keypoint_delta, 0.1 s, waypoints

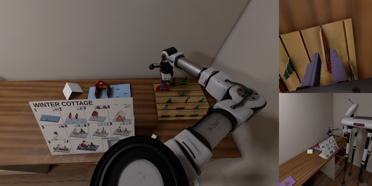R 152 580 514, 0 100 0, -3 0 100, 18. Base. Head 0 53. Camera 665, 0 80 61, 100 0 0

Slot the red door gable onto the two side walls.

R500500500500500518501500482 B500500500 E500497
